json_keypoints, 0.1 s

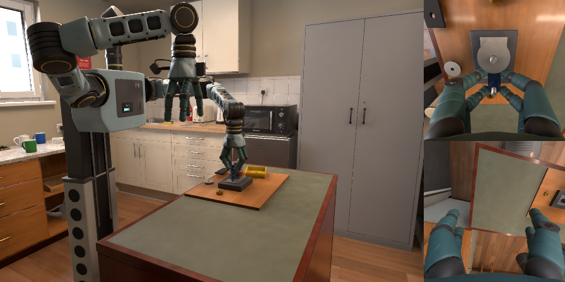R 482 -339 1200, 0 0 -100, 0 100 0, 112, tips 19 -66 131, 19 66 131, -19 66 131, -19 -66 131. L 526 60 959, 0 0 -100, 97 -24 0, 16, tips 18 16 131, 19 -17 131, -19 -16 131, -19 17 131. Base. Camera 737 -995 1253, -27 95 -18, 96 27 -1
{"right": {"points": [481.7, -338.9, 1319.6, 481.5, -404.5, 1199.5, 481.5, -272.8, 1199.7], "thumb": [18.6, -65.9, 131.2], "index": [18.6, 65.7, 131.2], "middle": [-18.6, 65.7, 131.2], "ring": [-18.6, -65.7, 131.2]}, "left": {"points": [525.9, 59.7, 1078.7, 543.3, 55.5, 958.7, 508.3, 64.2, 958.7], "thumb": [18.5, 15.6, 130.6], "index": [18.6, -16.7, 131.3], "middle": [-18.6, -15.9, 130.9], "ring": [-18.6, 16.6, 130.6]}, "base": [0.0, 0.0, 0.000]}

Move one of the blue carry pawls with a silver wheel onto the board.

{"right": {"points": [481.8, -338.8, 1319.6, 481.6, -404.4, 1199.5, 481.6, -272.7, 1199.7]}, "left": {"points": [525.6, 60.3, 1082.1, 536.1, 57.9, 962.1, 515.1, 63.0, 962.1], "thumb": [18.5, 1.6, 125.2], "index": [18.6, 6.6, 120.6], "middle": [-18.6, 4.3, 121.5], "ring": [-18.6, -4.0, 121.8]}, "base": [0.1, -0.1, 0.000]}
